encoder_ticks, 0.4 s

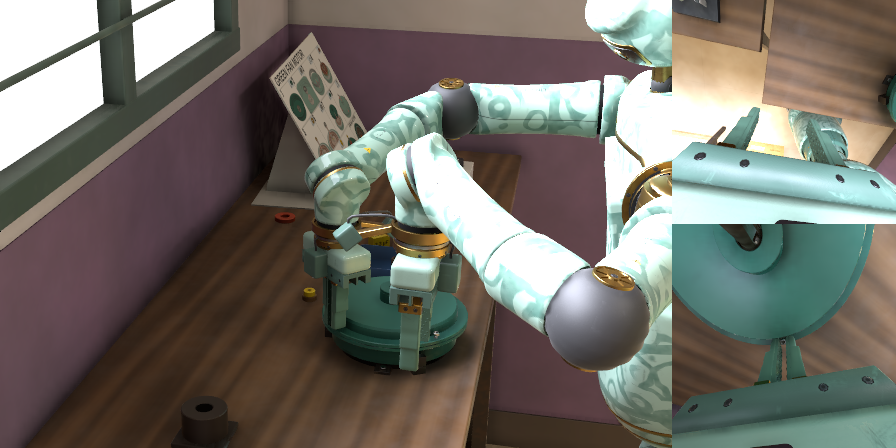R joints 102 0 -99 70 -117 97 -4, 539 42 69, 0 0 -100, -70 71 0, 8. L joints 114 77 -87 131 142 -123 95, 384 328 191, 1 1 -100, -4 -100 -2, 66. Torso joints 232. Base. Camera 240 1477 801, 19 -91 -37, -98 -21 1
3208,2053,918,2847,715,3150,1998,8,3339,2929,1062,3542,3668,650,3128,66,232,0,0,2048

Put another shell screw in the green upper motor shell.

3205,2053,917,2845,715,3147,1996,0,3339,2929,1062,3542,3668,650,3128,66,232,0,0,2048
